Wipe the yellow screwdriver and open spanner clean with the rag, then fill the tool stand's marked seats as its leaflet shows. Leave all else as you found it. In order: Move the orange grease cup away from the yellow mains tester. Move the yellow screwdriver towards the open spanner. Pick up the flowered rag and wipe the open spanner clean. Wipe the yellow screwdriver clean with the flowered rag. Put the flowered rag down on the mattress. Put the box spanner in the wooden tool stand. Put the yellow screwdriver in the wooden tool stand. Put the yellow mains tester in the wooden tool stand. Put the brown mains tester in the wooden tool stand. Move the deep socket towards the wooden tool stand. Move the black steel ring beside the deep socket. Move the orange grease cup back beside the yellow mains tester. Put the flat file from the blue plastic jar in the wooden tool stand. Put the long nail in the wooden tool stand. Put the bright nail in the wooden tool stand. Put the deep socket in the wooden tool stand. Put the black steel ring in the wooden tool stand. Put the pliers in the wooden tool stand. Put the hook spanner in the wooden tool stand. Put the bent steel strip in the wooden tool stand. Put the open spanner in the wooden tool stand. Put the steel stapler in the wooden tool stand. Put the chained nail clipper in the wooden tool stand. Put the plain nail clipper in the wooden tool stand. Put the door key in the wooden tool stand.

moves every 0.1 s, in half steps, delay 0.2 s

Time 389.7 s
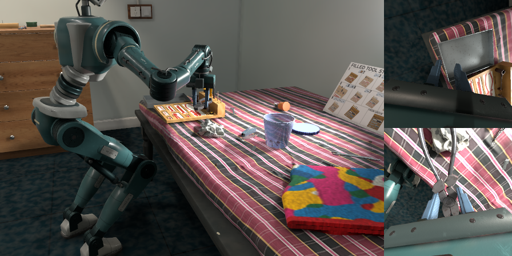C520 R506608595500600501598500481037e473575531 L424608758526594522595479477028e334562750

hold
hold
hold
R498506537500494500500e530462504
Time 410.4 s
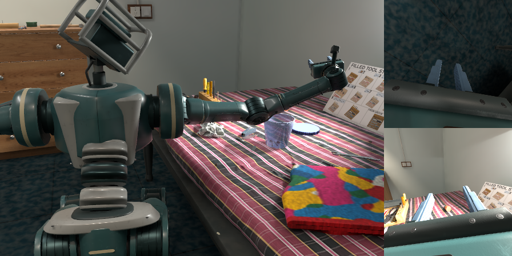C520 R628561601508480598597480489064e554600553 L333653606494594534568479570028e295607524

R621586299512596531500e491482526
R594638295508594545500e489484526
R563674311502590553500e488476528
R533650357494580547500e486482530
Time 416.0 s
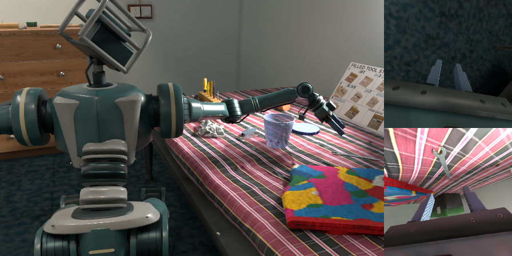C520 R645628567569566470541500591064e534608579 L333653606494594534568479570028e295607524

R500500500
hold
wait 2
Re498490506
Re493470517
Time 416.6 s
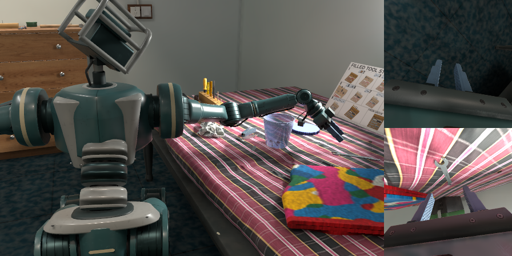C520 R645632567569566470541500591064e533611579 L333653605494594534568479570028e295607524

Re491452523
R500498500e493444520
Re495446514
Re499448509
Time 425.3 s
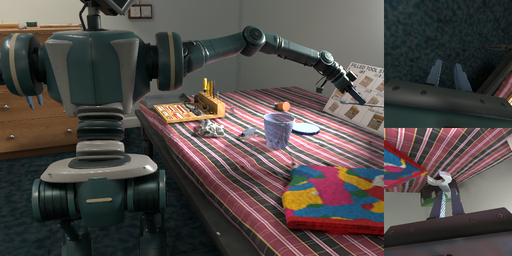C520 R657595562569566471538500592015e548538564 L333610605494594534568479570028e295565524

hold
hold
hold
hold
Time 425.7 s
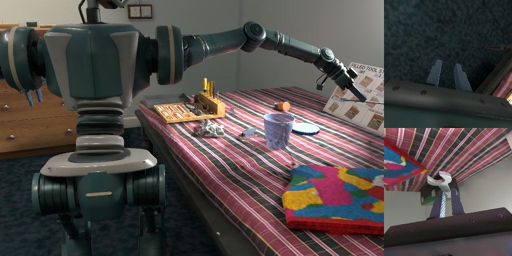C520 R657593562569566471538500592015e548536564 L333608605494594534568479570028e295562524

B501501499
B503504495
B507508489
B511512483
B515516477
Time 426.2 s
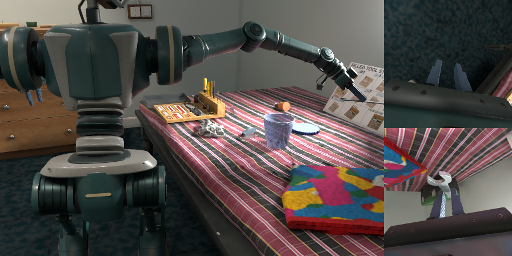C520 R657593561569566471539500592015e548536564 L333608606494594534568479570028e295562525

B518520472
B521523467
B525526463
B527529459
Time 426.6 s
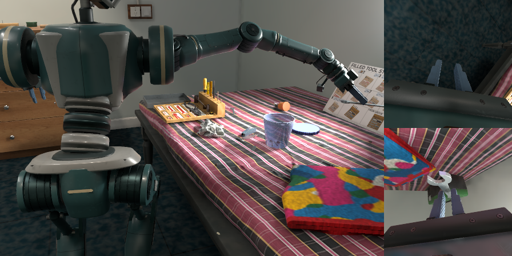C520 R653593551567566466545500589015e544536561 L333608618497594534573479565028e289562539

B529531456
B531533453
B533534451
B534535449
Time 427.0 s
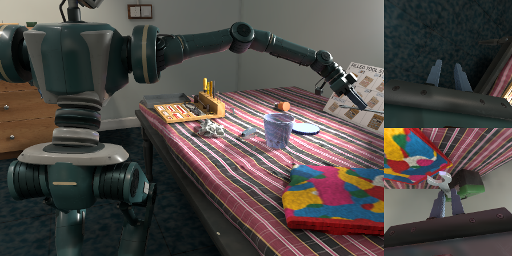C520 R642592530561566457557500582015e534536555 L334608642502594534581479554028e279562574

B534535449
B534536448
B534535449
B534535450
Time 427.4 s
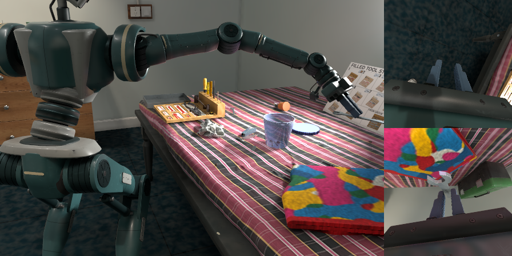C520 R628592512555566449568500573015e526536551 L339608664506594534588479543028e275562601

B532534452
B530532454
B528529457
B526527461
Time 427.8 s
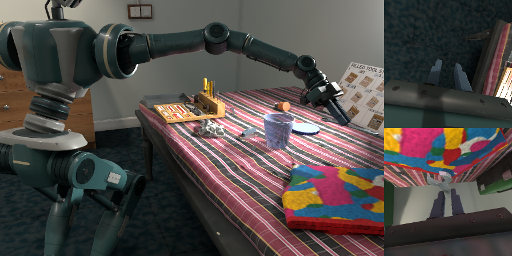C520 R608592492546566440579500561015e513536548 L349608692512594532594479527028e276562644

B523525465
B520522470
B517518475
B513514480
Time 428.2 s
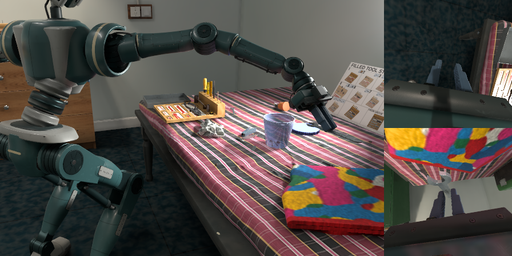C520 R594592481539566436585500552015e507536547 L358608708515594530596479517028e279562664

B509510485
B505506491
hold
hold
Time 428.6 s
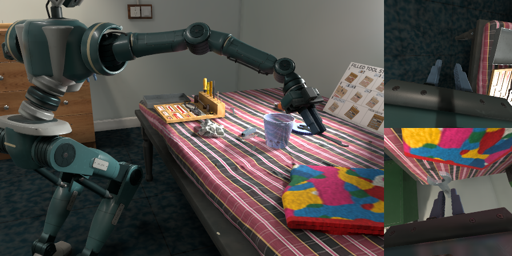C520 R584592476535566433589500546015e502536547 L364608717517594529597479510028e283562680

R499500506500498500500
R495500533500486500500
R487498561500474500500
R482496576500470500500
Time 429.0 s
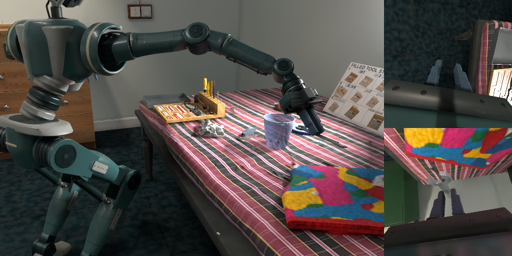C520 R584593477536566434588500548015e502532550 L364608717517594529597479510028e283562679

R478498592500464500500
R473502613500454502500
R470500625500450502500
R471500629500448502500
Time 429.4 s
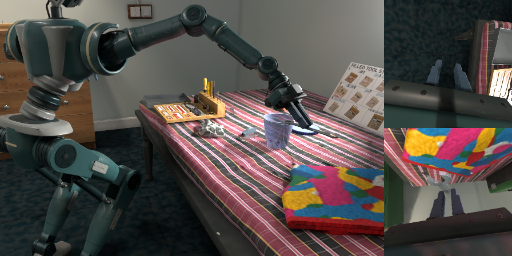C520 R580592495552566446572500569015e497515563 L364608717517594529597479510028e283562679

R469502631500448502500
R469504631502448502500
R469504631502448500500
R467502631502448500500e472464504
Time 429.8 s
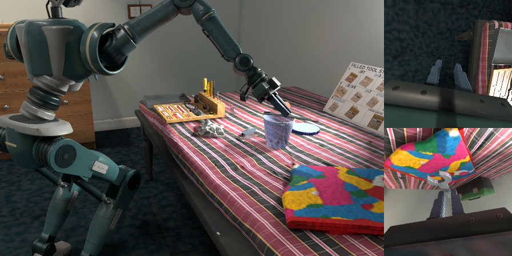C520 R573592524569566469540501592015e488501567 L364608717517594529597479510028e283562679

R465502631500448502500
R465502631500448502500
R465504633500446502500
R465504633500446502500
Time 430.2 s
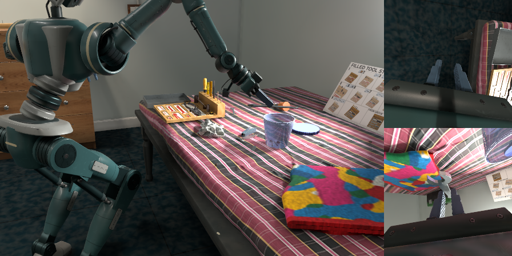C520 R565592553575566498502501600014e482494569 L364608717517594529597479510028e283562679

R463502632502448502500
R461502630502448502500
R461502632500448500500
R461502632500448500500
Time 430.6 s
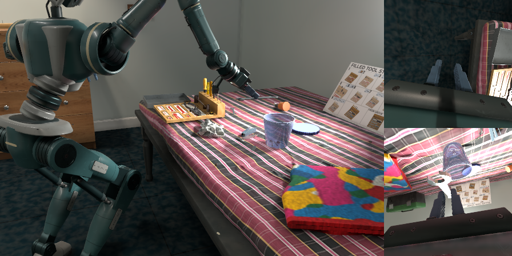C520 R556592582570566528463500593014e480491567 L364608717517594529597479510028e283562679

R461502630500448502500e508510499
R461500628502448500500e502512544
R461500628502448500500e487516603
R457502628500448502500e473524631
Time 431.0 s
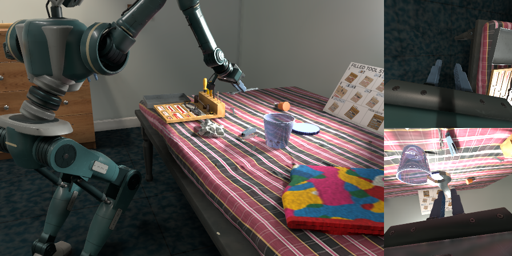C520 R548592607556566550433500575014e480492568 L364608717517594529597479510028e283562679

R455502628500446502500e468534625
R454502626500448500500e466546615
R454502624500448500500e461558612
R456504622500448500500e461572604
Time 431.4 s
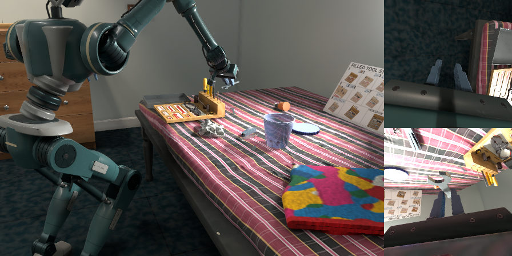C520 R539592635532566568409500542014e475497592 L364608717517594529597479510028e283562679

R457520614502448500500e475590586
R460544602502448500500e492606567
R465570585502450500500e504622550
R470588573502450500500e515644533
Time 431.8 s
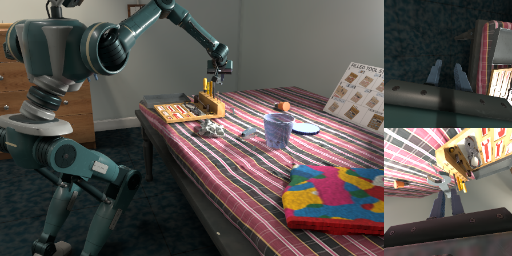C520 R529594661502567574400500503015e468513615 L364608717517594529597479510028e283562679

R478570546502464500500e515608513
R491530517e508544501
Re504506500
hold
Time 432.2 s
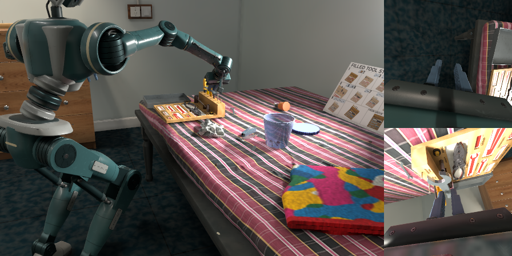C520 R521611677475567570405499468015e470540622 L364608717517594529597479510028e283562679

R502500500
hold
Re496508504
Re489524511
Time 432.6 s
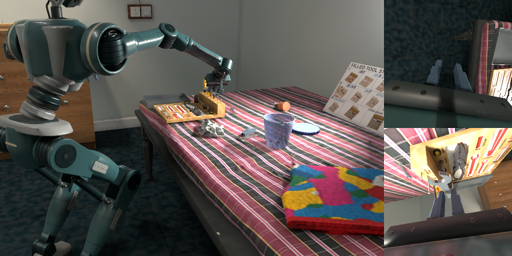C520 R521611677476566571405500468015e470540622 L364608717517594529597479510028e283562679

Re481540514
Re479548514
Re477556514
Re473562514
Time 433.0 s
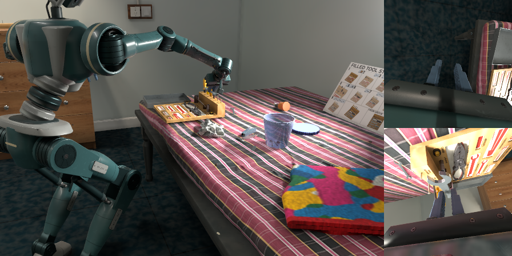C520 R522611677476566571405500468015e468543624 L364608717517594529597479510028e283562679

Re471568516
Re451632518
Re466616505
Re481580494
Re495558488
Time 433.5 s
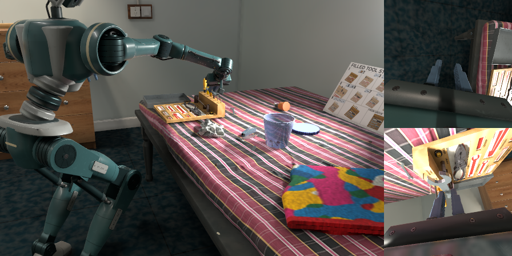C520 R523611676477567570405500469015e462561626 L364608717517594529597479510028e283562679

Re501550486
Re502548482
R500500500e504548478
Re508546475
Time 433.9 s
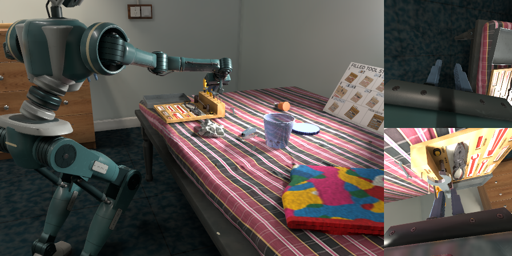C520 R522611677477567571405500468015e461570624 L364608717517594529597479510028e283562679

R500500500502500502500e510544473
R500500500e511542469
Re513538467
R500500500e517534464
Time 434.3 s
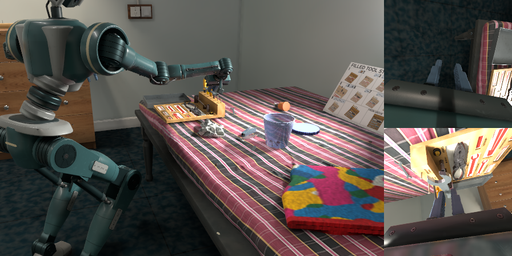C520 R522611677476566571405500469015e462580619 L364608717517594529597479510028e283562679

Re519532462
Re521530460
Re523526460
Re525520458
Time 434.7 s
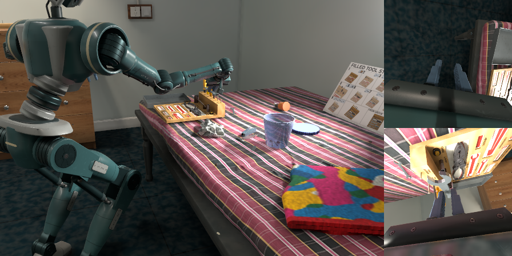C520 R522611677476566571405500468015e467589609 L364608717517594529597479510028e283562679

Re525516458
R500500500
hold
hold
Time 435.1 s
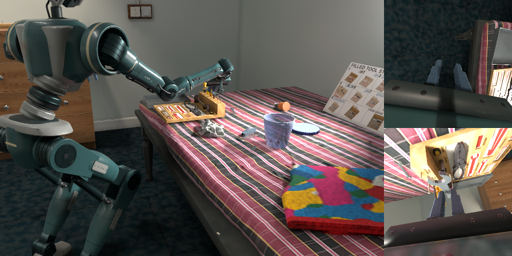C520 R522611677476567571405500469015e472592601 L364608717517594529597479510028e283562679

hold
R464518527
R428536554
R413542564
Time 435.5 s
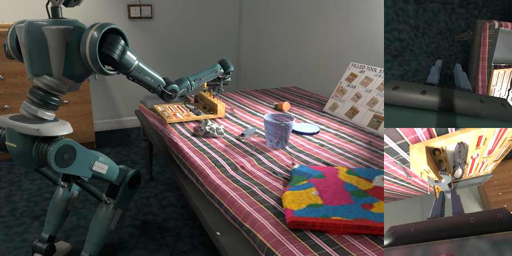C520 R519612679476566571405500468015e469593602 L364608717517594529597479510028e283562679

R415540561502498500500
R417542563
R417542563
R417540561
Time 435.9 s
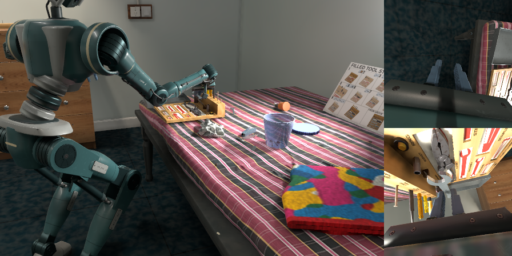C520 R500622693475566571405500468015e456599607 L364608717517594529597479510028e283562679

R421542557
R443546541
R470548523
R489530509
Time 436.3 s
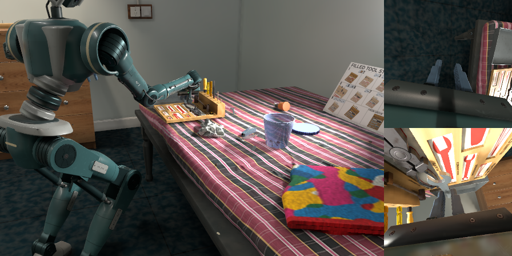C520 R485630705475566571405500467015e448600610 L364608717517594529597479510028e283562679

R498510502
hold
hold
hold
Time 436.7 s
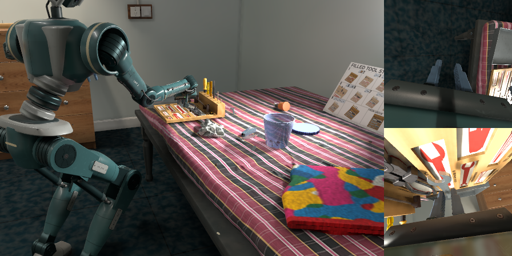C520 R483636706476566571405500468015e447600610 L364608717517594529597479510028e283562679

hold
hold
R502498500
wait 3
R499516494506502501500
R499530488512502501500
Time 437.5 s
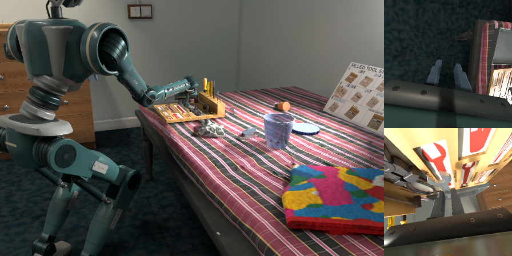C520 R483635706476566571405500468015e447600610 L364608717517594529597479510028e283562679

R499530492
R500520498
R502510500
hold
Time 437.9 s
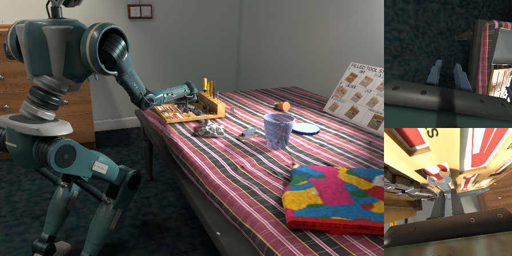C520 R483640705476562575405501469015e445603608 L364608717517594529597479510028e283562679

R500500500
hold
R498500500500500502500
R500500500
R500502500
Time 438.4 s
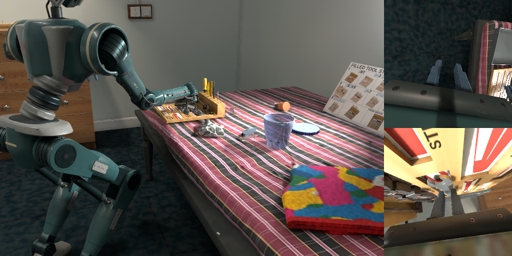C520 R483642705476562575405501469015e446603608 L364608717517594529597479510028e283562679

R500506500
R500512500
R500500500
hold
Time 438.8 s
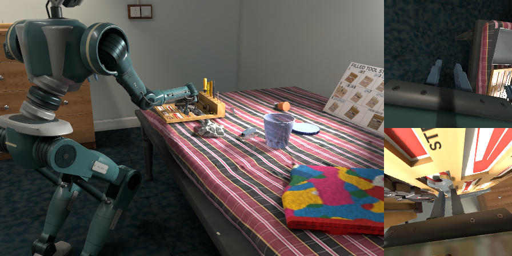C520 R483642705475561575405500468015e446603608 L364608717517594529597479510028e283562679

hold
hold
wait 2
R500500500500500500510
R500500500500500500509
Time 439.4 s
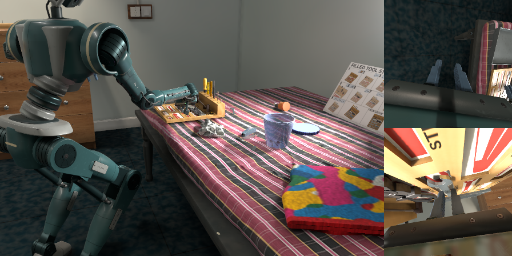C520 R483642705475561575405500469015e446603608 L364608717517594529597479510028e283562679

hold
hold
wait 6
R504476482
R507450463
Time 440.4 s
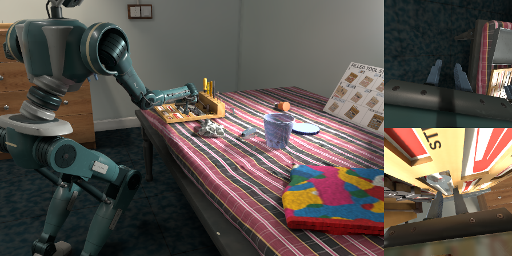C520 R483642705475561575405500469023e446603608 L364608717517594529597479510028e283562679

R498438448496490496500
R484440433492478495505
R471454414483464493500
R465470399479452490504
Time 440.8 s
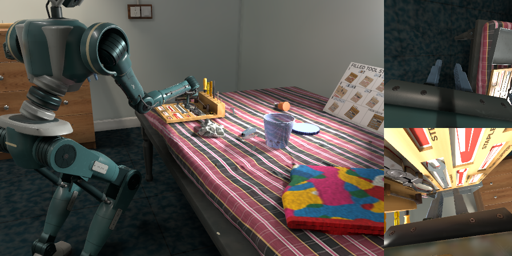C520 R483631696473564572407502464024e444606605 L364608717517594529597479510028e283562679

R491486390484448481500
R523494390490446473504
R549500389493446470500e586504424
R563502390495448470504e612492398
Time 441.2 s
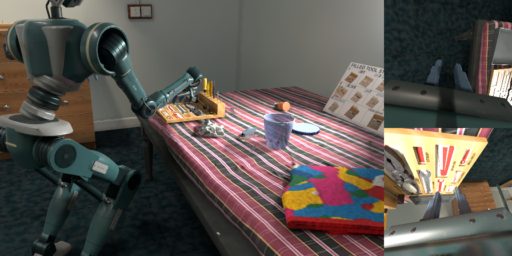C520 R480626674461575553424506435035e447609598 L364608717517594529597479510028e283562679

R571506388495448470500e615476386
R571504388495446470503e607458385
R571504388495448470500e597444383
R571504390497448470504e585430384
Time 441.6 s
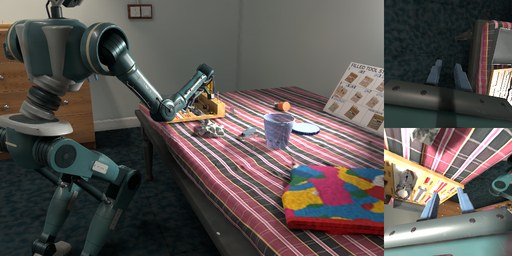C520 R493626650463586534458518411043e468608578 L364608717518594529597479510028e283562679

R571504392497448470500e567422392
R573502393495450470503e544432408
R573502393495450470500
R573502393495450470504
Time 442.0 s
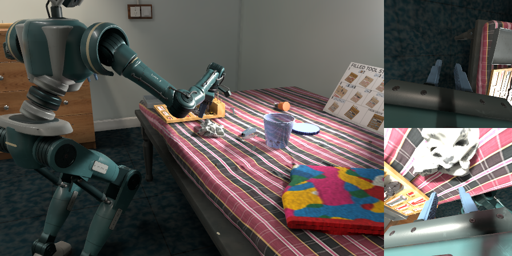C520 R511627623476595518506520402050e489590549 L364608717518594529597479510028e283562679

R573500393497450468500
R575500395497448468503
R578502401495448470500
R581506411497450470504
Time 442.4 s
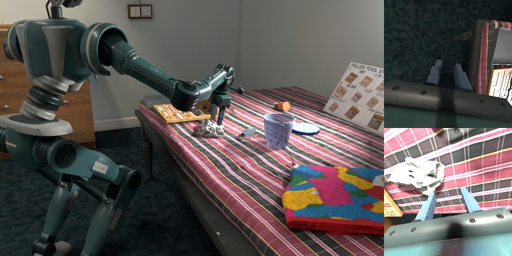C520 R528627599494599510547511412057e491578531 L364608717518594529597479510028e283562679

R591512432506450473500
R598520454514448479503
R608528471518448480500
R605530481519452482500
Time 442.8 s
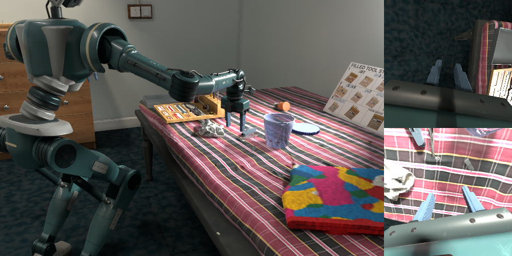C520 R548630584509598515578502437064e490571522 L364608717518594529597479510028e283562679

R564520493513470489500
R520508500506488496500
hold
hold
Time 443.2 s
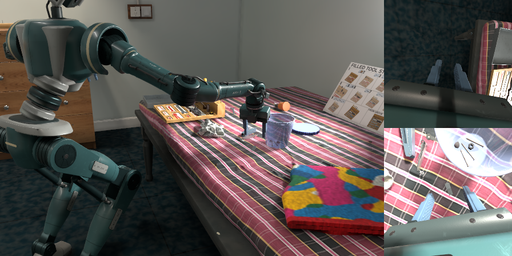C520 R562634582512595527591501457064e491575528 L364608717517594529597479510028e283562679

hold
hold
R498512502500496500486
R498524502500492500471
R498530500500490500500
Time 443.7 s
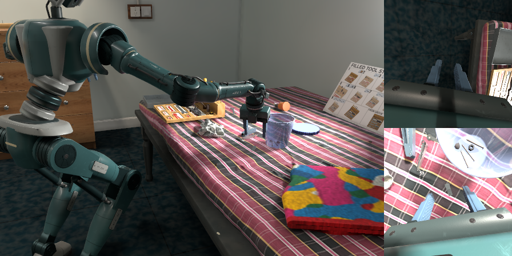C520 R562634582512595527591500458064e491576528 L364608717517594529597479510028e283562679

R498528502500490500475
R500526502500492500500
R500526504500494500500
R500526504
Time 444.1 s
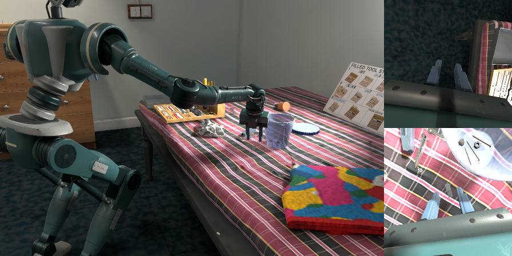C520 R562640582510595528594501465029e491579531 L364608717517594529597479510028e283562679

R502522506
R501522506
R501520506
R502512504
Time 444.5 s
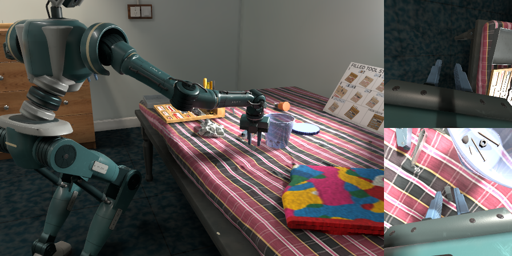C520 R562646583509595528594501466026e490582534 L364608717517594529597479510028e283562679

hold
R500500500
hold
hold
